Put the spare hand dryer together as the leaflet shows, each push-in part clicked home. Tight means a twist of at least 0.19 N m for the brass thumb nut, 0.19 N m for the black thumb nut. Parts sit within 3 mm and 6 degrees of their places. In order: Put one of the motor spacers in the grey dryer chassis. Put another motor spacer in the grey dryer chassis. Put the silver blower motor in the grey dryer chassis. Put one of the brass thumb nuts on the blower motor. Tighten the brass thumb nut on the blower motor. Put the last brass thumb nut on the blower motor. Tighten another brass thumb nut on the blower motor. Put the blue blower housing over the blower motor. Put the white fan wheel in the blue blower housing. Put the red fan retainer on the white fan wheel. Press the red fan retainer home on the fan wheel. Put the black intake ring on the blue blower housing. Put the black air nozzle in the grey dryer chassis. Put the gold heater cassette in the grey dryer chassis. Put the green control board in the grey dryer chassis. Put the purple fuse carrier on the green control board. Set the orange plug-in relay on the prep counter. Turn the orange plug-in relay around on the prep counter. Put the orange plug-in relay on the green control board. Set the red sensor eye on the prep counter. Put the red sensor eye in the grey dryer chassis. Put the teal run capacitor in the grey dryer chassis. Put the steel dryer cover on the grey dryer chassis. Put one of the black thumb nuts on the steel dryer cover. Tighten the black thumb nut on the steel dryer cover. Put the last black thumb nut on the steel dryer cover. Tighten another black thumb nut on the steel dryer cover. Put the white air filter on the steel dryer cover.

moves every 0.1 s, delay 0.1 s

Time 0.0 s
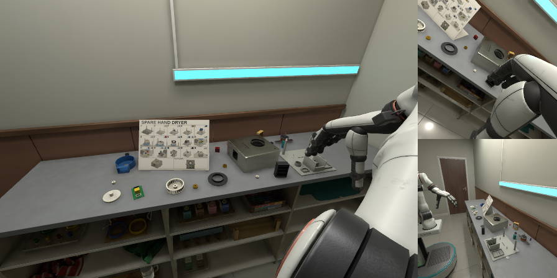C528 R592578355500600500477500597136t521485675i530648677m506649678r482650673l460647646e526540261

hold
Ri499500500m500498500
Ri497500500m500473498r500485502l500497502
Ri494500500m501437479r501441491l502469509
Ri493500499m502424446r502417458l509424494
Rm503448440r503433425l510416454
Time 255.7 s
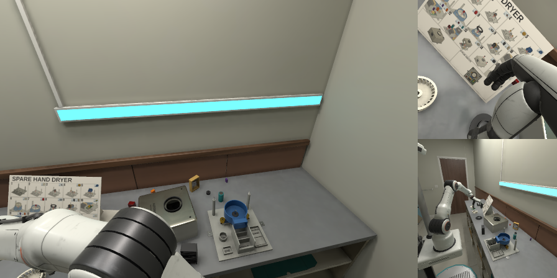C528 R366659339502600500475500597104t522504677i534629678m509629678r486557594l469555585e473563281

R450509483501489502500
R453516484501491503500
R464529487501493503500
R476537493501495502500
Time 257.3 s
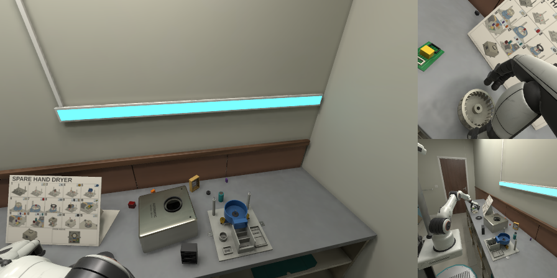C528 R335682329500600502456498590104t522504677i534629678m509629678r486557594l469555585e453590281

R502506500
R501503499
hold
hold
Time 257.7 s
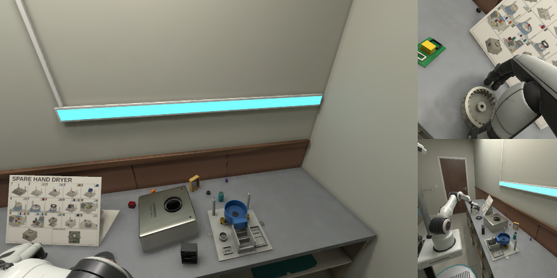C528 R335686329499600502456498590104t522504677i534629678m509629678r486557594l469555585e452592281

R502498500
hold
hold
hold
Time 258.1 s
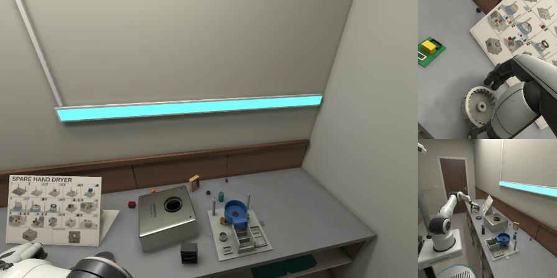C528 R335686329499600502456498590104t522504677i534629678m509629678r486557594l469555585e452592281

R501500499
hold
hold
R501499500
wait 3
Rt500503500i500496500m500495500
hold
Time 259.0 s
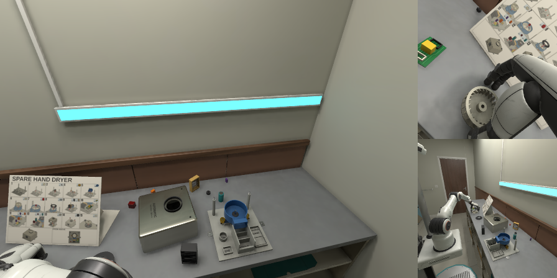C528 R335686329499600502456498590104t522504677i534629678m509629678r486557594l469555585e452592281

Rt500503500i500496500m500495500
Rt500503500i500496500m500495500
Rt500503500i500496500m500495500
Rt500503500i500496500m500495500
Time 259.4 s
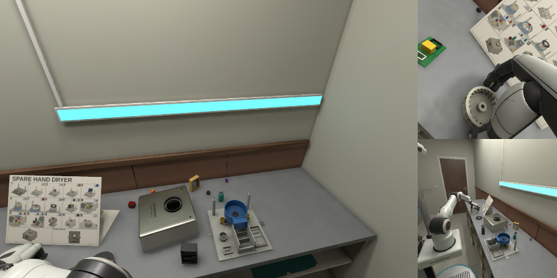C528 R335686329499600502456498590093t522508677i534623678m509622678r486557594l469555585e452592281

Rt500503500i500496500m500495500
Rt499503500i500496500m500495500
Rt499499500i500495500m500501500
Ri500495500m500501500
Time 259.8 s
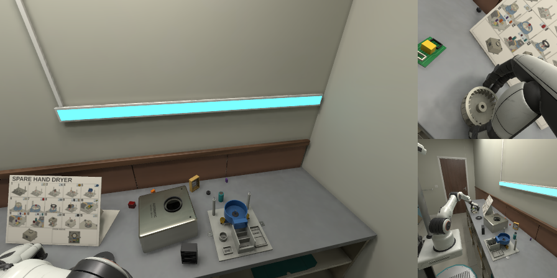C528 R335686329499600502456498590087t521509677i534618678m509618678r486557594l469555585e452592281

Rt500501500i500501500m500499500
Rt501507500i500500499m500496500r500500498l501500498
Rt501511500i500498500m500495500r500500496l501501496
Rt501511500i499495500m500495499r500500496
Ri499494500m500493499r500500496l501501496
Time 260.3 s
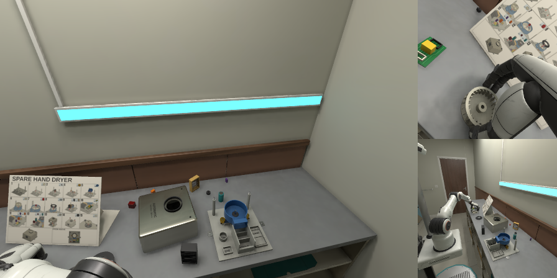C528 R335686329499600502456498590086t522511677i534618678m509618678r486557591l470556582e452592281

Rt500510500r500500496l501501496
Rr500500496
Rr500501496l500501497
Rr499501496l500501497
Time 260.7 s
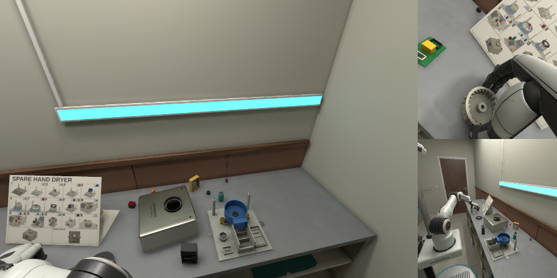C528 R335686329499600502456498590085t522510677i533617678m509617678r486557587l470557578e452592281

R501495499
R501489499r499501497l500501497
R502478500
R502467500i500495500r500502498l500501498
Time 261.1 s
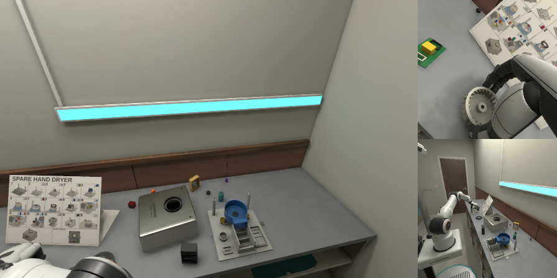C528 R335685329499600502456498590085t522510677i533617678m509617678r486558582l469558574e452591281

R505457501
R510452503r500502498
R519451505
R527455508
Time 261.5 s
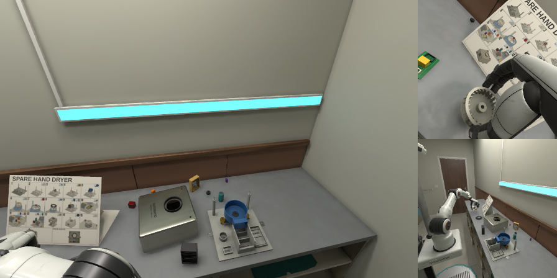C528 R337667330499600502456498590085t522510677i534617678m509617678r486560580l469559573e457583280

R536464511
R544473514
R549483515
R551491516
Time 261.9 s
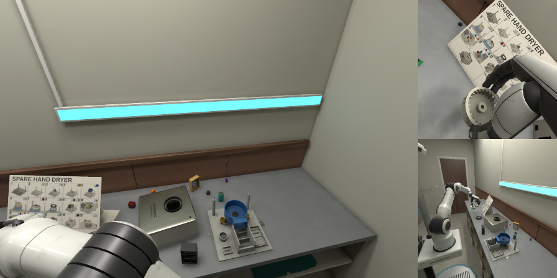C528 R354651335498600502456497590085t522510677i534617678m509617678r486560580l469559572e475562280

R552497516
R552499516
R552500516
R551500516
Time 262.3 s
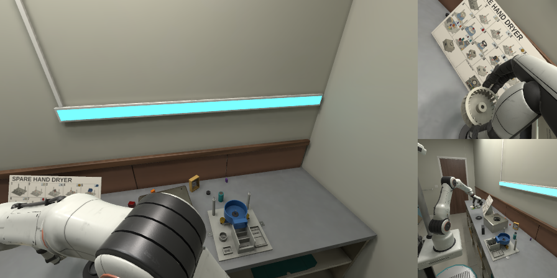C528 R374649342498600502456497590085t522510677i534617678m509617678r486560580l469559572e487553280

R551500516
R552500516
R552500516
R552501516
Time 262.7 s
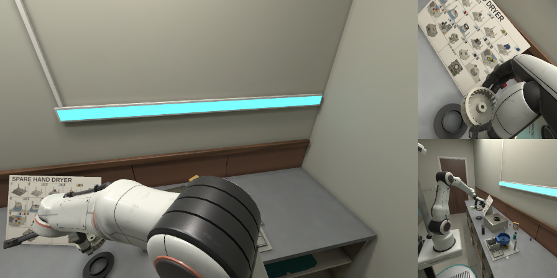C528 R396650349498600502456498590085t522510677i534617678m509617678r486560580l469559572e502545279

R552501516
R551500516
R551500516
R551500516
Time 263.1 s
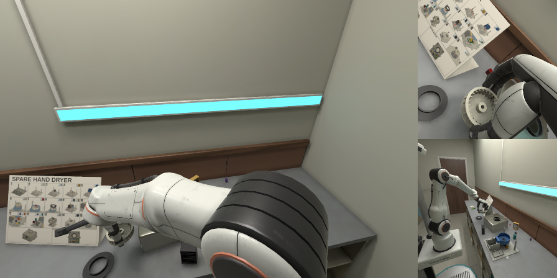C528 R419651356498600502456498590085t522510677i534617678m509617678r486560580l469559572e516541275

R552500516
R552500516
R552501517
R551501517
